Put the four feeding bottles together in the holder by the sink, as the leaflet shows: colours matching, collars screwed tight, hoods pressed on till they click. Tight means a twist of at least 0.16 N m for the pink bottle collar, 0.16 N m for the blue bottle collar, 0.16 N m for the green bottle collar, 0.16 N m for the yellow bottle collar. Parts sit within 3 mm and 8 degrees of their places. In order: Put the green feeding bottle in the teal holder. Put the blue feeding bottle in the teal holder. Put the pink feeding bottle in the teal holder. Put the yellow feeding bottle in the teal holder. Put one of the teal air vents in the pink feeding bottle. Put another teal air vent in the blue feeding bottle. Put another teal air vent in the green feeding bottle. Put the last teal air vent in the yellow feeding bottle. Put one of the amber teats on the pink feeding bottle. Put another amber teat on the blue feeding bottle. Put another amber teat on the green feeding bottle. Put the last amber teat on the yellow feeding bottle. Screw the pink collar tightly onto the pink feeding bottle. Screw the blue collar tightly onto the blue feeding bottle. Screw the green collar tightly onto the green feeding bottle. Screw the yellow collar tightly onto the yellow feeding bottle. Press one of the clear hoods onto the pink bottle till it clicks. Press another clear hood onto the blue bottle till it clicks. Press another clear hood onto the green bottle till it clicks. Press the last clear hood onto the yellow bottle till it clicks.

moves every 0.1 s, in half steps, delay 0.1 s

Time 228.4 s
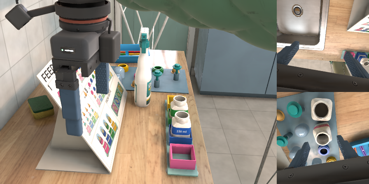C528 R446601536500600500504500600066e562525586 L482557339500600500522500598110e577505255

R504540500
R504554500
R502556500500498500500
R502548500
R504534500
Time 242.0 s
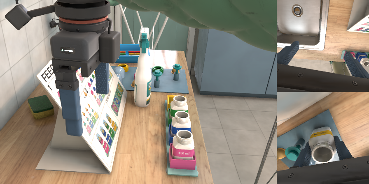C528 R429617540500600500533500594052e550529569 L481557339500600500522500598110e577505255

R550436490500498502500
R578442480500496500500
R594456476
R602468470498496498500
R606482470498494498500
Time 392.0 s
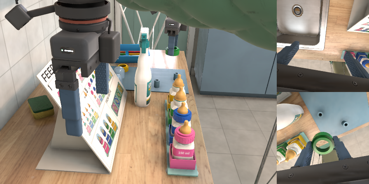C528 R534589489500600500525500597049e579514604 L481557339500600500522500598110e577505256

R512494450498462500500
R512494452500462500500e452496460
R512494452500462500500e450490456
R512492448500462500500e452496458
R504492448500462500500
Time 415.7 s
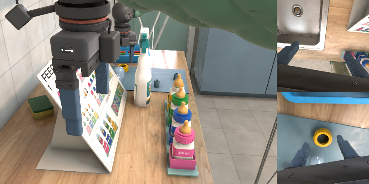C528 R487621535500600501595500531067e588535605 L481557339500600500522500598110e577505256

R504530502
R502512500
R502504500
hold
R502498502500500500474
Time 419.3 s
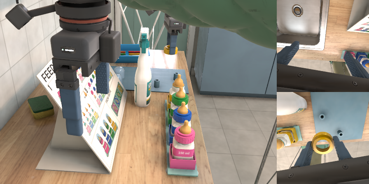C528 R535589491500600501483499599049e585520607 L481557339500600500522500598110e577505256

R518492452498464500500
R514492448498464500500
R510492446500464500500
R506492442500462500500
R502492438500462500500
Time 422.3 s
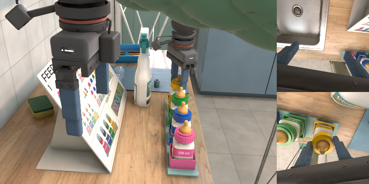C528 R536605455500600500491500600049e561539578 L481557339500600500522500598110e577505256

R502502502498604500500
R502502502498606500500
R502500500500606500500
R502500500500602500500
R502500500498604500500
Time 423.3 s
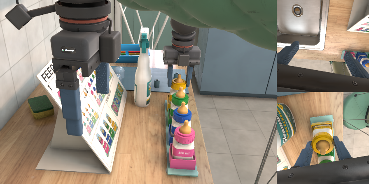C528 R536605455500600500599500483049e572564575 L481557339500600500522500598110e577505256

R502500502498604502500
R502500500500604502500
R502500500500598500515
R502498500500558500500e508522486
Re492492500
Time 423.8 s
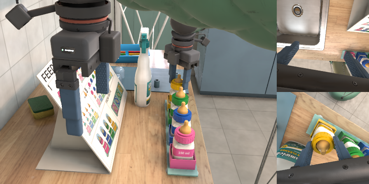C528 R536605455500600500553500415064e579575571 L481557339500600500522500598110e577505256

R502498502e482476506
R502498504500492500500e480472508
R504498502498454500500e476462510
R502496502498414500500
R502496502500396500500
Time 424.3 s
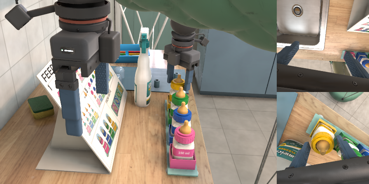C528 R536605455500600500577500437064e574566575 L481557339500600500522500598110e577505256

R504496500500392500500
R504498500500394500500
R502498502500394500500
R502496502500392500500
R502496502500392500500
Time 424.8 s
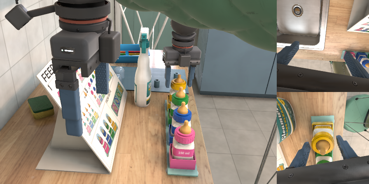C528 R536605455500600501595500531064e566552577 L481557339500600500522500598110e577505256

R502496502498394500500
R502498502498396498500
R504498502500394500500
R504498502500392500500
R502496502500392500500
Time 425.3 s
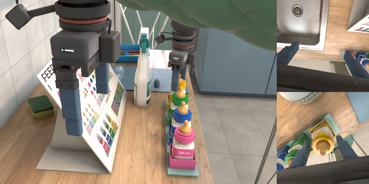C528 R536605455500600500526500596064e561540579 L481557339500600500522500598110e577505256

R502496500500392500500
R504496500500394500500
R504498502500400500500
R502498502500424500500
R502496502500456500476
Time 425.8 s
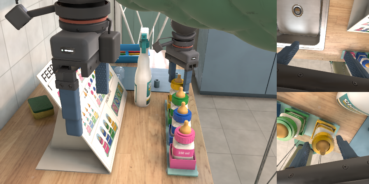C528 R536605455500600500440500580064e557529578 L481557339500600500522500598110e577505256

R504496502500478500500
R504498502500492500500
hold
R502498500500502500500
R502500500500512500500
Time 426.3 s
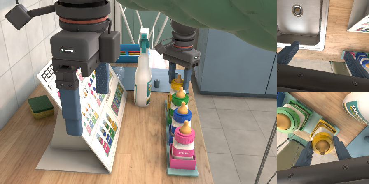C528 R536605455500600500433500574049e556528578 L481557339500600500522500598110e577505256

R502500502500520500500
hold
hold
R504500502500502500500
hold
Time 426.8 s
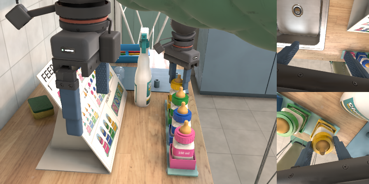C528 R536605455500600500440500580049e557529578 L481557339500600500522500598110e577505256

hold
R504500502500544500500
R504500502500590500500
R504500502500608500500
R504500502500608500500
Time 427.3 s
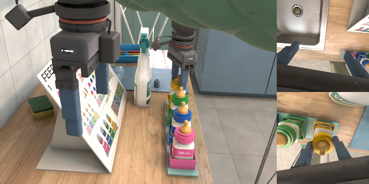C528 R536605455500600500487500599049e559535578 L481557339500600500522500598110e577505256

R504500500500610500500
R504500500500608500500
R504500502500606500500
R502500502498608500500
R502500502498610500500
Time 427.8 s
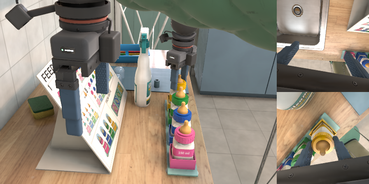C528 R536605455500600500578500562049e565548578 L481557339500600500522500598110e577505256

R504500502500608500500
R504498500500608500500
R502498500500608500500
R502500500500608500500
R504498502498608500500
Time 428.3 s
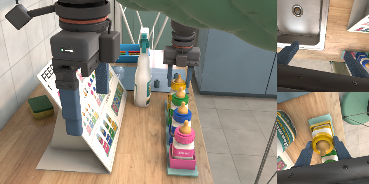C528 R536605455500600500595500468049e571561576 L481557339500600500522500598110e577505256

R504498502498608500500
R504498500500602500516
R502498500500564500500e506524484
R502498500e492494496
R502498502500500500500e482476502
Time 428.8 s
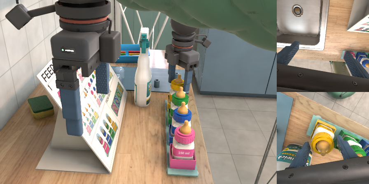C528 R536605455500600500553500415065e575569574 L481557339500600500522500598110e577505256

R502498502500488500500e480470504
R502496502500454500500
R504496502500416500500
R504498502500398500500
R502496502500392500500
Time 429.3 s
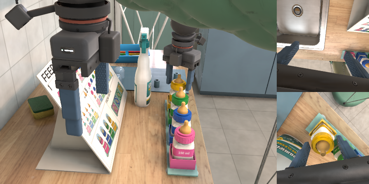C528 R536606455500600500588500453065e570559576 L481557339500600500522500598110e577505256

R502496502500392500500
R502496502500394500500
R502498500498394500500
R502498502498394500500
R504498502500394500500
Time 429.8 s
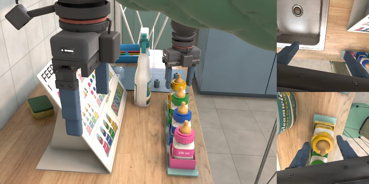C528 R536606455500600500587500549065e564546578 L481557339500600500522500598110e577505256

R504496502500394500500
R502496500500394500500
R502496502500394500500
R502498502500394500500
R502498502500396500500
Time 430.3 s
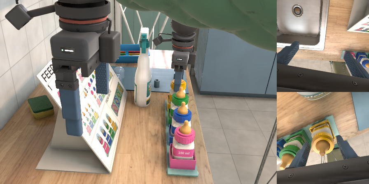C528 R536606455500600500497500600065e559533578 L481557339500600500522500598110e577505256

R502496502500396500500
R504496500500398500500
R504498500500426500500
R502498500500454500476
R502498502500478500500
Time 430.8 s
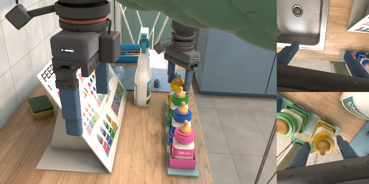C528 R536606455500600500437500577063e555525577 L481557339500600500522500598110e577505256

hold
hold
R504498502500502500500
R504498502500510500500
R502500502500518500490
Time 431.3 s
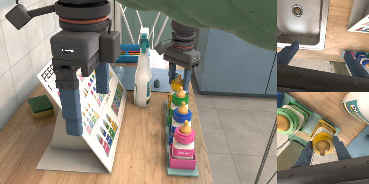C528 R536606455500600500436500577049e555525578 L481557339500600500522500598110e577505256

R502500502500516500500
hold
R504500502
hold
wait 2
R504500502500544500500
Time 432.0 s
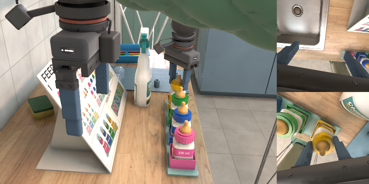C528 R536606455500600500441500581048e556526578 L481557339500600500522500598110e577505256

R504500502500590500500e508534496
R504500502500608500500
R504500502500608500500
R504500502500606500500
R504500500500608498500
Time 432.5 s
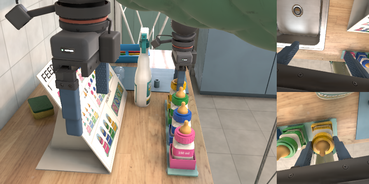C528 R536606455499600500518500598048e560536579 L481557339500600500522500598110e577504256

R504500500500610498500
R504498500500608500500
R504498502498608500500
R504498502498606500500
R504498500498608500500
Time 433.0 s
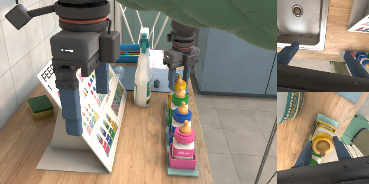C528 R536606456500600500593500537048e565549578 L481557339500600500522500598110e577504256

R504498500500608500500
R502498500500608500500
R502498500498608500500
R502498500498608500500
R502498500498600500516e518544484
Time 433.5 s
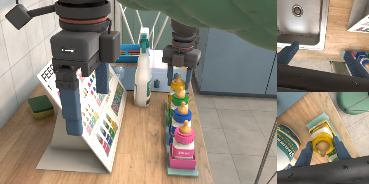C528 R536606455500600500575500433048e572563576 L481557339500600500522500598110e577504256

R502498500500564500500
hold
hold
R502498502498490502500
R504498502498454500500
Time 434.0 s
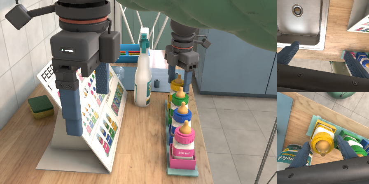C528 R536606455500600500554500416064e573565575 L481557339500600500522500598110e577505256

R504496502500416500500
R502496502500398500500
R502496502500394500500
R502498502500394500500
R502498502500394500500
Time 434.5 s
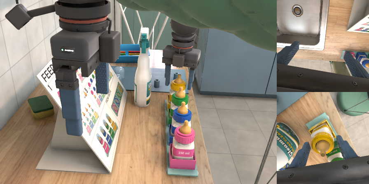C528 R536606455500600500598500481064e567553577 L481557339500600500522500598110e577505256

R502496502500396500500
R502496502498398500500
R504498502498396500500
R504498502500396500500
R502496500500394500500
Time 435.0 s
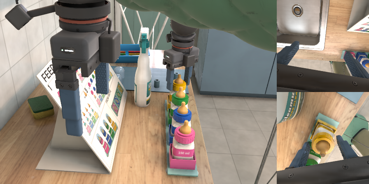C528 R536606455500600500571500571064e562541579 L481557339500600500522500598110e577505256

R502496500500394500500
R504498502500396500500
R504498502500396500500
R502496502500396500500
R502496500500402500500
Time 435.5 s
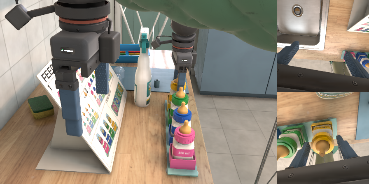C528 R536606455500600500480500598064e557529578 L481557339500600500522500598110e577505256

R502496500500426500500
R502498502500454500476
R504498502500478500500
R504498502500492500500
hold
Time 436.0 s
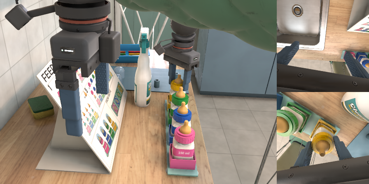C528 R536606455500600500436500577049e555525577 L481557339500600500522500598110e577505256

R502496502500502500500
R502498502500512500500
R502500500500520500500
R504500500500516500500
hold
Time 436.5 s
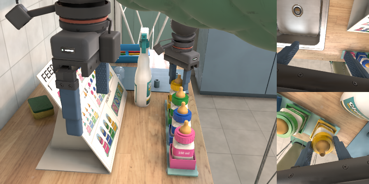C528 R536606455500600500443500582049e555526577 L481557339500600500522500598110e577505256

hold
R502498502500546500500
R502498502500590500500
R504498502498608500500
R504498502500610500500e514542500
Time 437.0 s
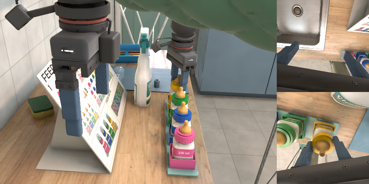C528 R536606455500600500494500600049e558532578 L481557339500600500522500598110e577505256

R504498502500610500500
R502498500500612500500
R504498500500612500500
R504498502500610500500
R502498502498608500500
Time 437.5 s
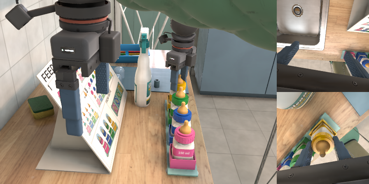C528 R536606455500600500582500557049e563544578 L481557339500600500522500598110e577505256

R502498502498604500500
R504498500500580500500
R504498500500554500500
R502498500500540500500
R502498502500536500500
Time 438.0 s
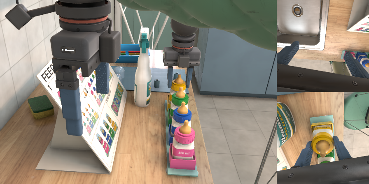C528 R536606455500600500600500496049e567553577 L481557339500600500522500598110e577505256

R504498502500538500500
R504498502500538500500
R504498502500538500500
R502498502500538500500
R502498502500538500500
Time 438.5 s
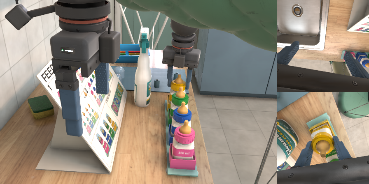C528 R536606455500600500593500462049e570558577 L481557339500600500522500598110e577505256

R504498500500536500500
R504498500500528500500
R502498502500518500500
R502498502500514500500
R502498502500514500500
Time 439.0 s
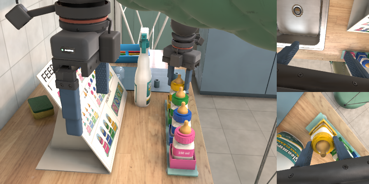C528 R536606455500600500581500441049e571561576 L481557339500600500522500598110e577505256

R504498502500516500500
R504498502500516500500
R502498502500498500500
hold
hold
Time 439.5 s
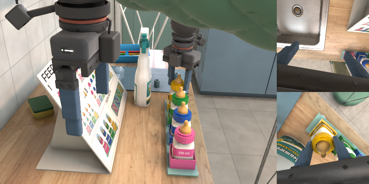C528 R536606456500600500578500437049e571562576 L481557339500600500522500598110e577505256

hold
hold
R502496500500500500517
hold
hold
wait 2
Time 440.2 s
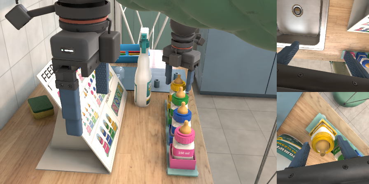C528 R536606455500600500578500437066e571562576 L481557339500600500522500598110e577505256

hold
R504472502
R504442504
R502420514
R502412532500498502500
R504436564500488500500
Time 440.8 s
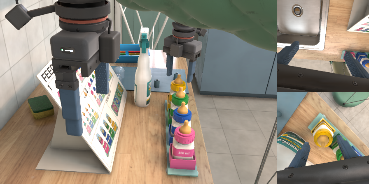C528 R536593457500600500578500437066e569555579 L481557339500600500522500598110e577505256

R506462594500480500500
R506488610500474500500
R504504610500470500500
R500512608500466500500
R494514600500464500500
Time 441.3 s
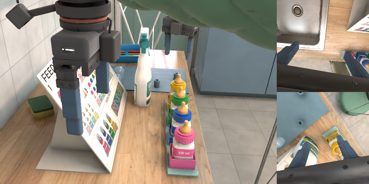C528 R536588485500600500591500459066e587544600 L482557340500600500522500598110e577505256

R486518596500462500500
R480518588500462500500
R468520582500464500500
R456522576500464500500
R442524562500464500500
